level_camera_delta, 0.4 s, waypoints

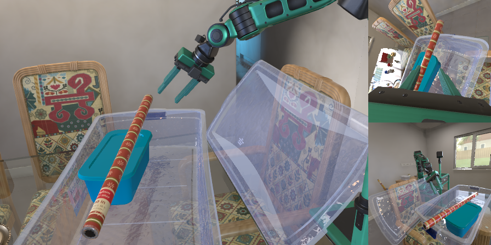R -74 368 1102, -64 73 24, 77 61 20, 60. Camera 655, -3 40 92, 100 6 0

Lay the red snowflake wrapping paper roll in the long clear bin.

R447547514458498508500
